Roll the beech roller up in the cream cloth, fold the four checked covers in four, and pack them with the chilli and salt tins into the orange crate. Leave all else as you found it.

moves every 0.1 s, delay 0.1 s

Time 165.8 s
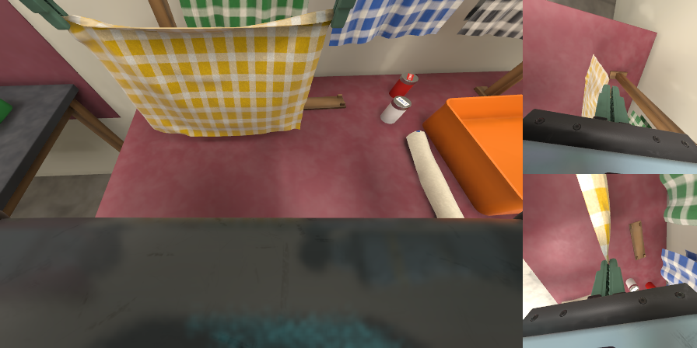C563 R529539336500599517499483599002e591505287 L415539335500595530499470595002e370526270 E500563

R502502475496500500500e508497494 L499503476497500500500e491493486
R502503473496500500500e510497493 L499503474496500500500e491496487
R502502473495500500500e508498495 L500502474496500500500e493499489
R502503474495500499500 L500503475496500500500
R501503474495500499500 L500503475496500500500
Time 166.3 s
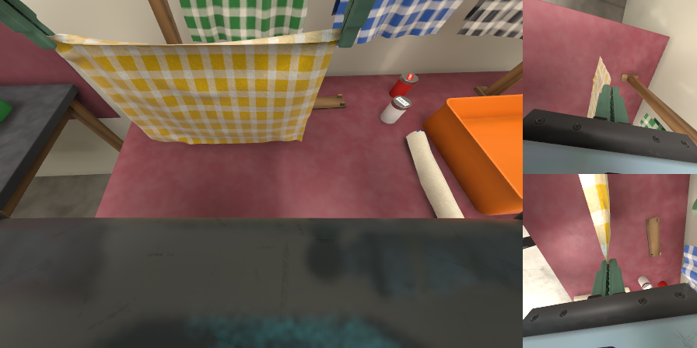C563 R529540323500600509499491600002e596504285 L415540322500597525499475597002e365524264 E500563

R501502474495500500500 L500502474496500500500
R501502474495500500500 L500502474497500500500
R501502474496500500500 L500502474497500500500
R501502474496500500500e507497494 L500502474496500500500
R501501474496500500500 L500501474496500500500
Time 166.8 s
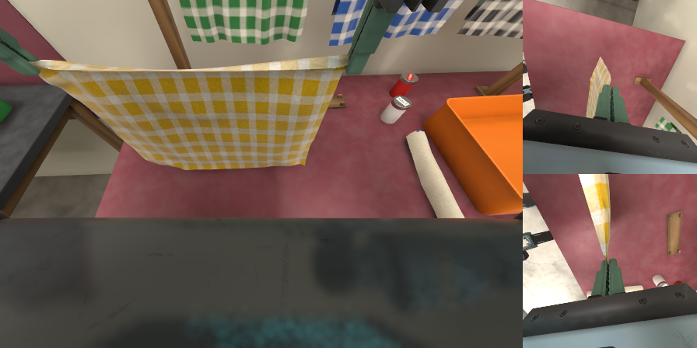C563 R530541309500600501499499600002e599505283 L415542308500598519499481598002e362525258 E500563

R500501474496500500500 L500501474496500500500
R500502474496500500500 L500502474496500500500
R501502475496500500500 L500502475496500500500
R501501480497500500500 L500501480497500500500
R500501487498500500500 L500501487498500500500
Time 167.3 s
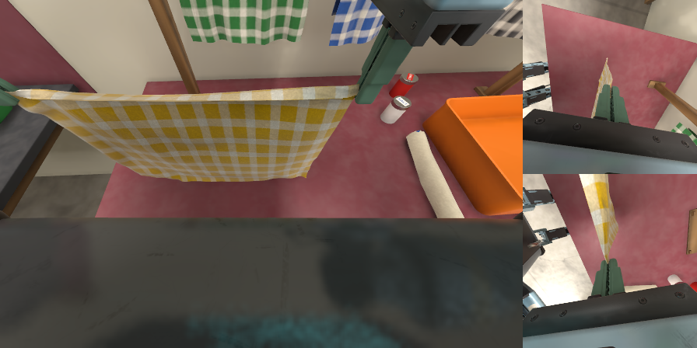C563 R530542295500600495499505600002e603504280 L415543294500599513499487599002e359526252 E500563

R500502496 L500502496
R500504503 L500504503
R500507508501500500500e500500500 L500507508
R500509510 L500509510
R500509511502500500500 L500510511
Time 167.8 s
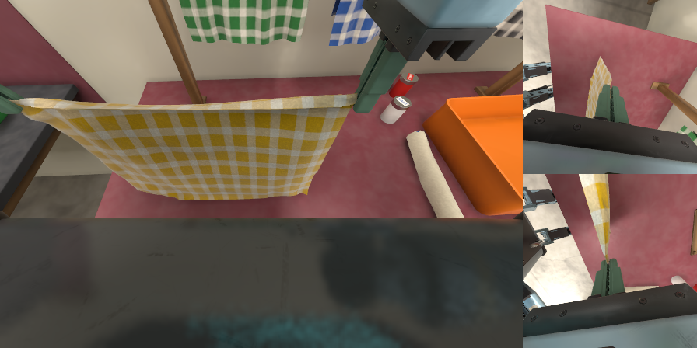C563 R530545296500600495499505600002e603505280 L415545295500599511499489599002e358528252 E500563

R500511512 L499510513e502500503
R500512513501500500500 L499511514499500500500
R500512514501500500500 L500512514
R500513515 L500514514
R500515515501500500500 L500515515499500500500
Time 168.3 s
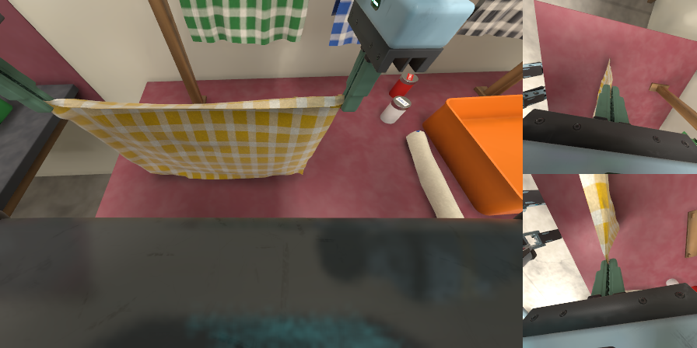C563 R530551302500600496499504600002e603508282 L415551301500599510498490599002e359529254 E500563

R500516516 L500516516
R500516518502500500500 L500516517499500500500
R500517518 L499516518499500500500
R500517518 L500517518
R500517518501500500500e496507505 L500518518499500500500
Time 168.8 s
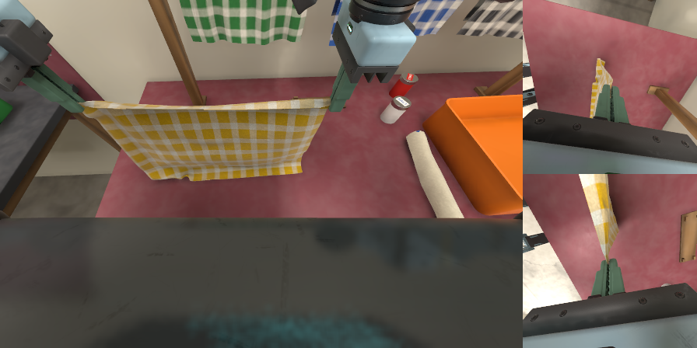C563 R530560311500600498499502600002e601513285 L415560311501600508498492600002e360531258 E500563

R500517519e496507505 L500518519e505503509
R500517519e497508505 L499517519499500500500
R500517518501499500500 L500516519499500500500
R500516518 L500517518
R500515518 L500515518499500500500
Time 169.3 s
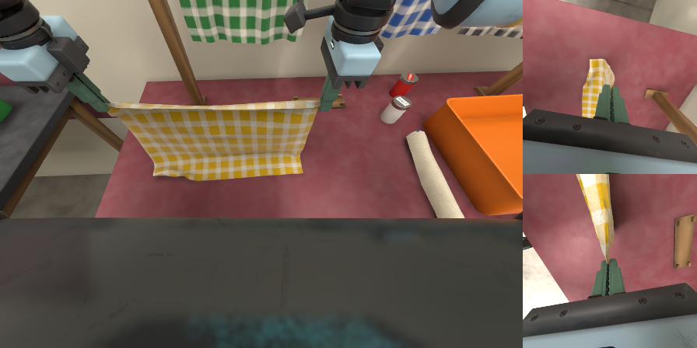C563 R530569321500600499498501600002e599517288 L415569321501600506498494600002e363534263 E500563

R500515518 L499515518
R500515518 L500515518499500500500
R500515519 L500515518
R500515519 L500515519499500501500
R500515519e492505505 L500515519498500500500
